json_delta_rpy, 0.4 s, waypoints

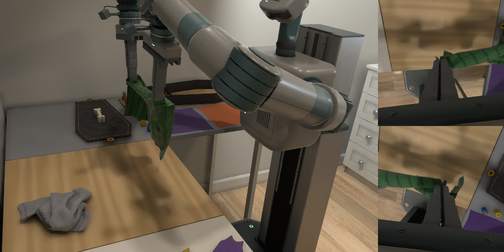R 512 -170 1072, 0 17 -99, 14 -98 -16, 3. L 490 18 1075, 0 -16 -99, 15 -98 16, 2. Base. Camera 804 915 1423, -38 -82 -42, -92 40 6

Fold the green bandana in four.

{"right": {"position": {"x": -48.5, "y": -59.1, "z": 16.5}, "rotation": {"roll": 0.2, "pitch": 1.6, "yaw": -6.8}, "grip": 0.01}, "left": {"position": {"x": -28.7, "y": -57.8, "z": 16.9}, "rotation": {"roll": -0.7, "pitch": -1.6, "yaw": -7.5}, "grip": 0.00}, "base": {"forward": 0.1, "left": -0.2, "turn_left": 0.0}}
